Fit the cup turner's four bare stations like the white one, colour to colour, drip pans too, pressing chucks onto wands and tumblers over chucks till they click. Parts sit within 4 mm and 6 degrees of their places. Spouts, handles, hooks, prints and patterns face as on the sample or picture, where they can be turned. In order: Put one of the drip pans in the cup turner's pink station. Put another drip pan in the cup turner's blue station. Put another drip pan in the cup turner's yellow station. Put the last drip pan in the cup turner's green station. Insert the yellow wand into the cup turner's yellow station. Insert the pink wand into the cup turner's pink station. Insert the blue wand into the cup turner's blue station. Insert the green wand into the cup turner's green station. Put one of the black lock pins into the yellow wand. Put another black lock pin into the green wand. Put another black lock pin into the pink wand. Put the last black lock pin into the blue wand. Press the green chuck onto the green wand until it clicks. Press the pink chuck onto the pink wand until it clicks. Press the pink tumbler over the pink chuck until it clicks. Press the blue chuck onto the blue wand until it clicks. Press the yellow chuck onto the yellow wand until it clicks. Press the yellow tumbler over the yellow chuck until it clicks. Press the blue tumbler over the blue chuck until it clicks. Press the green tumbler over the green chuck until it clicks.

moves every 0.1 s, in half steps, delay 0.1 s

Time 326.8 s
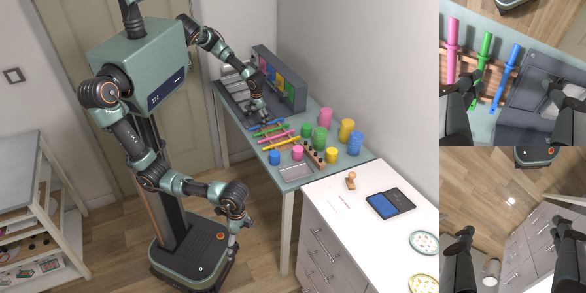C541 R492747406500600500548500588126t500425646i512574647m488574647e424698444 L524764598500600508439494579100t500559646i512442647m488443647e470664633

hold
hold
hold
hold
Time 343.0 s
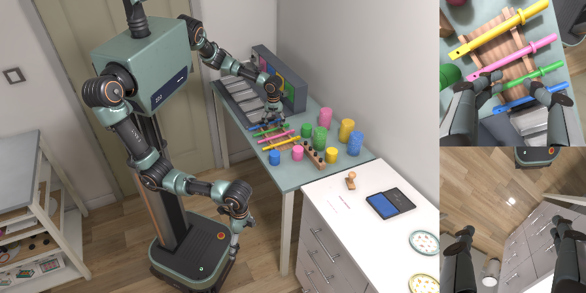C541 R494747406500600500548500588126t500425646i512574647m488574647e424699444 L543764579501600497402502520033t500526646i512476646m488476646e474683616

L509498469502540500500
L509498469502540498500
L509500469502540498500
L507500469502540498500
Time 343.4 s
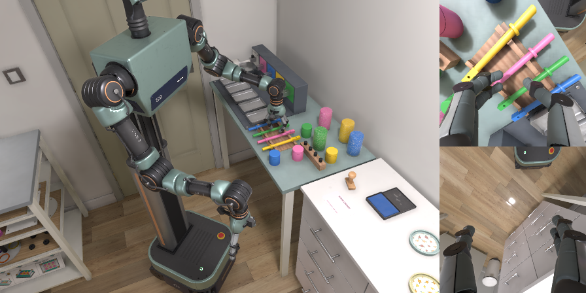C541 R494747406500600500548500588126t500425646i512574647m488574647e424699444 L545764573500600497412502548033t500526646i512476646m488476646e475688609

L509500469500540500500
L508502471500538500500
L508504471502538498500
L506504471502540498500
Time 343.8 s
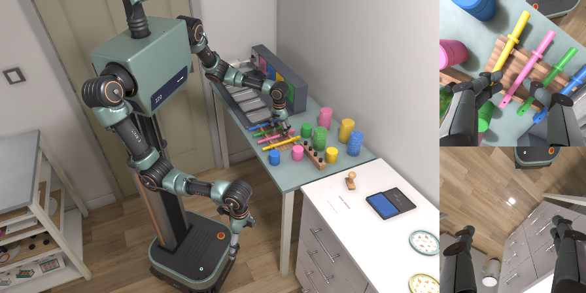C541 R494747406500600500548500588126t500425646i512574647m488574647e424699444 L548764566500600498429501571033t500526646i512476646m488476646e477692602

L506506473502540498500
L505510479502536500500
L504512482502532500500
L503510486500526498500
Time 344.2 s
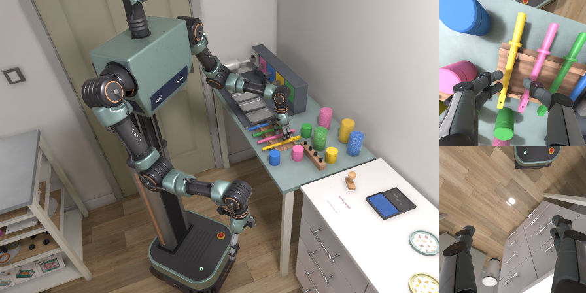C541 R494747406500600500548500588126t500425646i512574647m488574647e424699444 L549766561500600500452500588033t500526646i512476646m488476646e478696594

L502508490500520498500
L499506496500512500500
L498500498
hold
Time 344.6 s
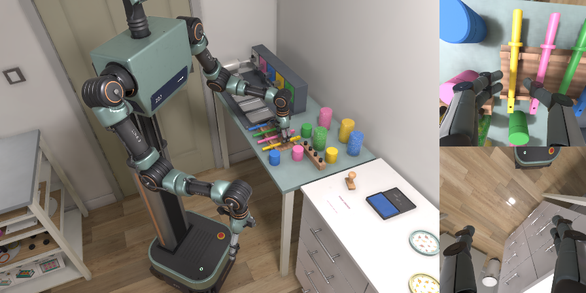C541 R494747406500600500548500588126t500425646i512574647m488574647e424699444 L550769559500600500466500594033t500526646i512476646m488476646e478697591

hold
L496514501t500495500i500503501m500503501
L496530501500502500500t500494500i500504501m500504501
L496532501t500494500i500505500m500504500
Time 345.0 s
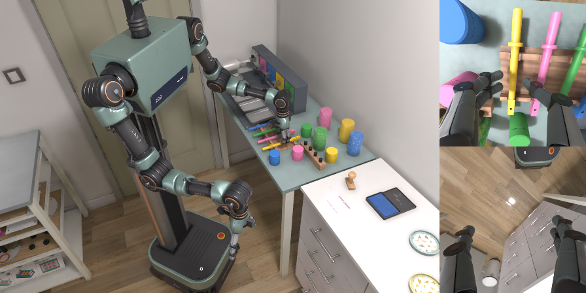C541 R494747406500600500548500588126t500425646i512574647m488574647e424699444 L550771559500600500466500594030t500524646i512477647m488477647e478697590

L496524499t500494500i500506500m500506500
L496514499t500494500i500506500m500506500
Lt500494500i500506500m500505500
Lt500494500i500506500m500506500
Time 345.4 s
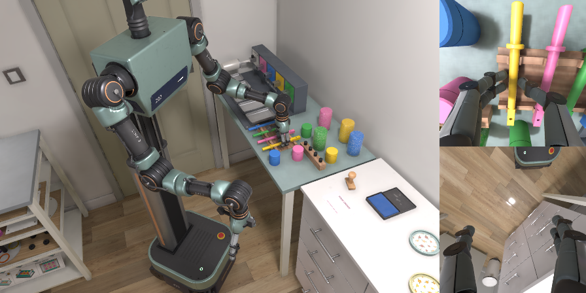C541 R494747406500600500548500588126t500425646i512574647m488574647e424699444 L550776559500600500467500594018t500517646i512482647m488482647e478698588

Lt500494500i500506500m500506500
Lt500500499i500501500m500506500
Lt500491496i500507497m500506497
Lt500483492i500513494m500511494
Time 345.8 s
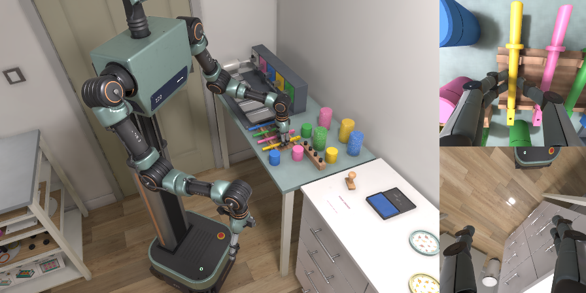C541 R494747406500600500548500588126t500425646i512574647m488574647e424699444 L550775559500600500467500594012t500515646i512486648m488487648e478698588

Lt500476488i500517492m500515492
Lt500478489
L498494500
L498480500m500516493
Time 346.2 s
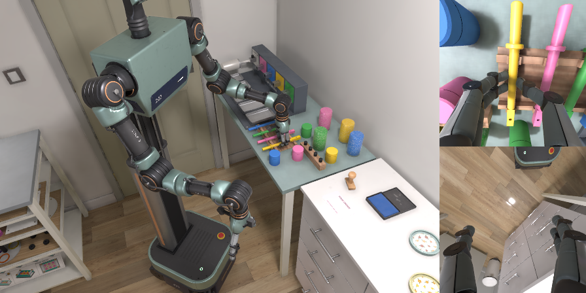C541 R494747406500600500548500588126t500425646i512574647m488574647e424699444 L550776559500600500467500594009t500513645i512487647m488487646e478698588

L499464504
L493452523500504500500
L488448544500510498500
L491448568500514498500
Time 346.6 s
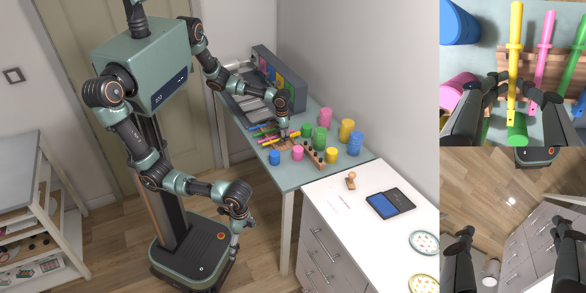C541 R494747406500600500548500588126t500425646i512574647m488574647e424699444 L549768562500600500469500595009t500513645i512487647m488487646e478696592

L501454578500516500500
L509466570500514502500
L512480548500510502500
L509492525
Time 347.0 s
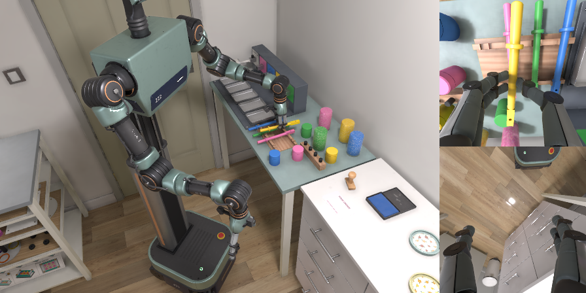C541 R493747406500600500548500588126t500425646i512574647m488574647e424699444 L550761575501600500478500597009t500513645i512487647m488487646e479687609

hold
L498496500
hold
hold
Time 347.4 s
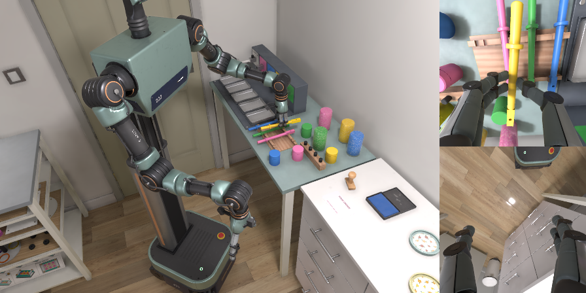C541 R494747406500600500548500588126t500425646i512574647m488574647e424698444 L551760578500600500480500598009t500513645i512487647m488487646e480685611

hold
B498502505
B493508518
B486516536
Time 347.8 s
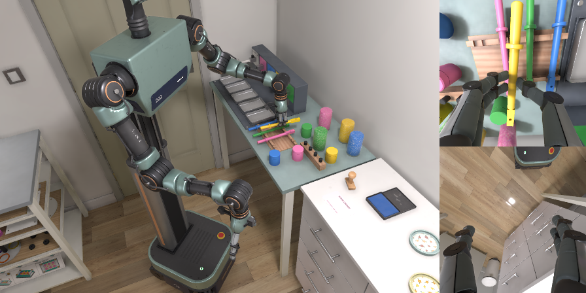C541 R495747407500600500547500588126t500425646i512574647m488574647e425699444 L550760580500600500478500598009t500513645i512487647m488487646e480685611

B480523552
B475527562
B474528564
B477525558
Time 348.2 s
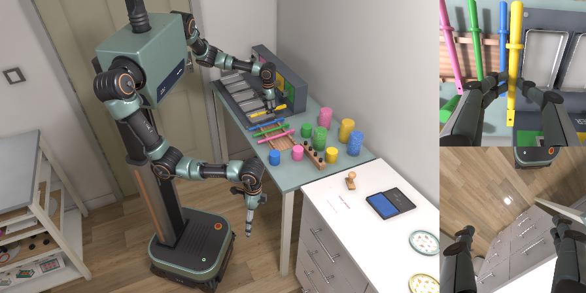C541 R508747434500600500533500594126t500425646i512574647m488574647e432699458 L536760613500600500464500593009t500513645i512487647m488487646e464685631

B481521548
B489512529
hold
hold
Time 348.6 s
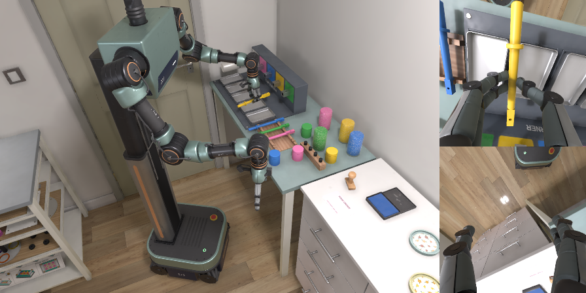C541 R514746457500600499522501598126t500425646i512574647m488574647e437698472 L521760638500600499453501588009t500513645i512487647m488487646e445685648

hold
hold
hold
hold
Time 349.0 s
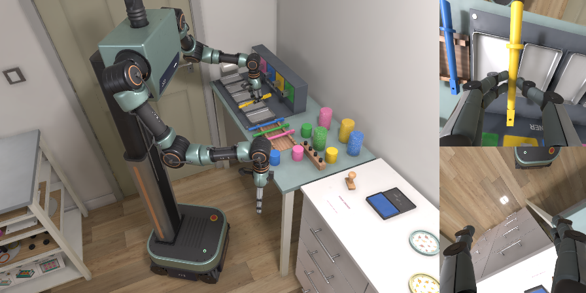C541 R515747454500600500522500597126t500425646i512574647m488574647e438698472 L523760635500600500453500588009t500513645i512487647m488487646e445685648

hold
hold
hold
hold
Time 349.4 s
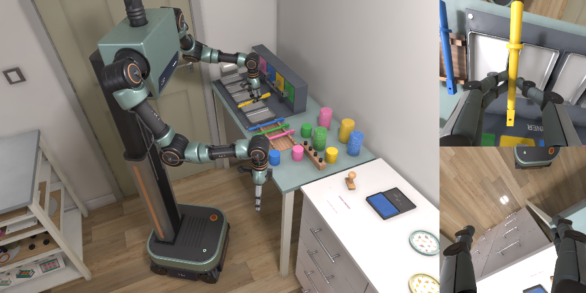C541 R514747455500600500522500597126t500425646i512574647m488574647e437699472 L522760636500600500453500588009t500513645i512487647m488487646e445685648

L499490512500504500500
L501480531500508500500
L503468552500514500500
L507464563500516500500
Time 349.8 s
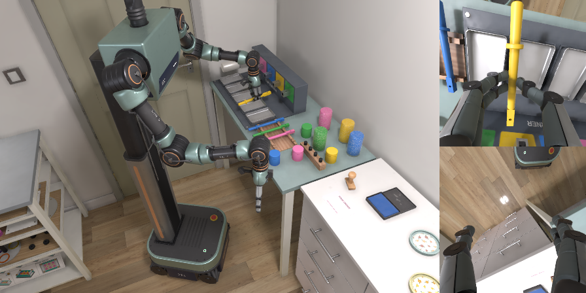C541 R515747455500600500522500597126t500425646i512574647m488574647e437699472 L523757640500600500457500590009t500513645i512487647m488487646e446683650

L508468555500516500500
L508478539500512500500
L504486519
hold
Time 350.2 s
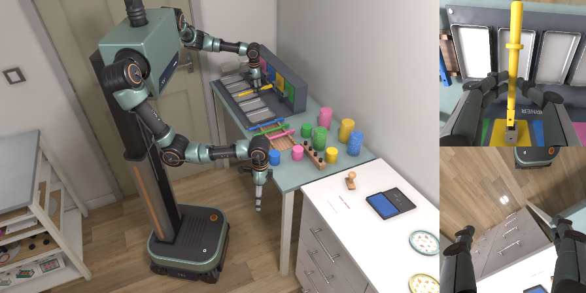C541 R515747455500600500522500597126t500425646i512574647m488574647e437699472 L525752650500600500466500594009t500513645i512487647m488487646e448675658

hold
hold
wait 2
L498498502502500502500
L498498502503502503500
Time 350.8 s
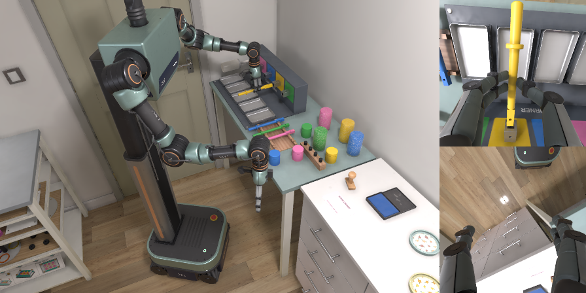C541 R515747455500600500522500597126t500425646i512574647m488574647e437699472 L525752651500600500466500594009t500513645i512487647m488487646e448674658

L502498502
L505496503502500500500
L511496505
L519498506
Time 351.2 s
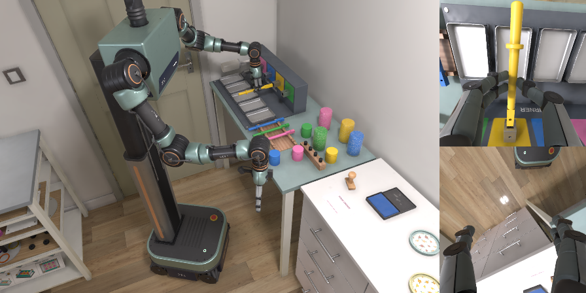C541 R515747455500600500522500597126t500425646i512574647m488574647e437699472 L526752651498600502467498594009t500513645i512487647m488487646e449676657

L532498511
L544496514
L543496511
L531498509
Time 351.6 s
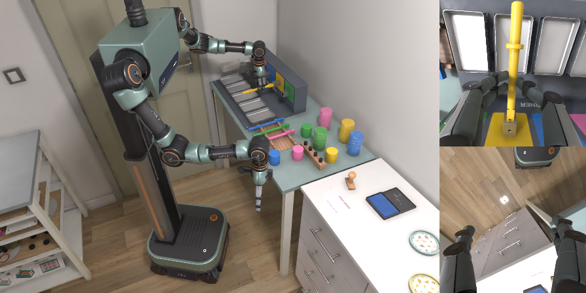C541 R514747455500600500522500597126t500425646i512574647m488574647e437699472 L533752654498600502467498594009t500513645i512487647m488487646e455678652

L513502505501500496500
L502504500
L498502500503500497500
hold
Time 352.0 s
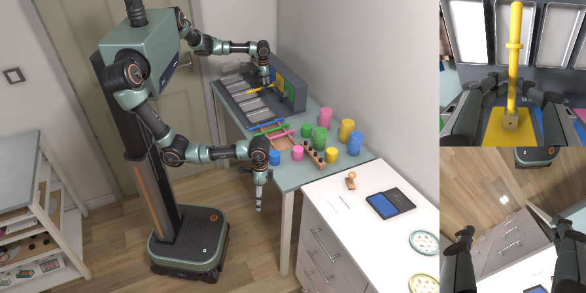C541 R514747455500600500522500597126t500425646i512574647m488574647e437699472 L537753655499600502467498594009t500513645i512487647m488487646e459679650

L500502500500500498500
hold
hold
L498502500500500500500t500484493i500513495m500511496
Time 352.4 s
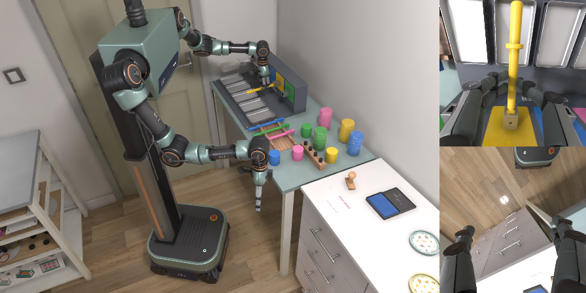C541 R514747455500600500522500597126t500425646i512574647m488574647e438698472 L537753655500600502467498594009t500513645i512487647m488487646e459680650

L496502499t500494498i500505499m500504499
Lt500501500i500499500m500499500
Lt500502500i500498500m500498500
Lt500503500i500497500m500497500
L496498499t500504500i500496500m500496500
